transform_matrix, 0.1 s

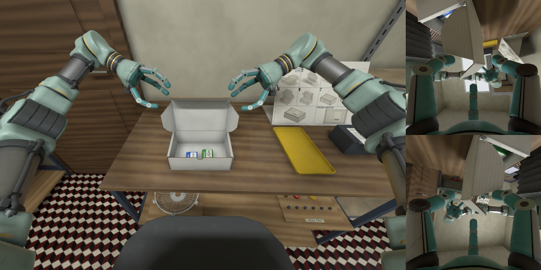R 583 -113 230, -18 82 -55, -95 -1 31, 78, tips 0 -47 147, 41 24 146, -40 23 146. L 586 147 235, -18 -82 -55, 95 0 -31, 77, tips 0 47 147, 40 -24 147, -40 -23 147. Base. Head 1 42. Camera 111 1 473, 74 1 -67, 1 -100 0
right matrix: -0.247 -0.951 -0.184 0.583 -0.576 -0.009 0.818 -0.113 -0.780 0.308 -0.545 0.230; gripper: 0.078; thumb: 0.000 -0.047 0.147; index: 0.041 0.024 0.146; middle: -0.040 0.023 0.146
left matrix: -0.251 0.951 -0.181 0.586 0.576 -0.003 -0.817 0.147 -0.778 -0.310 -0.547 0.235; gripper: 0.077; thumb: 0.000 0.047 0.147; index: 0.040 -0.024 0.147; middle: -0.040 -0.023 0.147
base: 0.000 0.000 0.000
head: 0.011 0.726

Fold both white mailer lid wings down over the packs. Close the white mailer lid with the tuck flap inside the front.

right matrix: -0.247 -0.951 -0.184 0.579 -0.576 -0.009 0.817 -0.105 -0.779 0.308 -0.546 0.227; index: 0.040 0.023 0.146; middle: -0.041 0.024 0.146
left matrix: -0.247 0.950 -0.188 0.582 0.578 -0.011 -0.816 0.141 -0.778 -0.311 -0.547 0.230; gripper: 0.078; middle: -0.041 -0.023 0.147
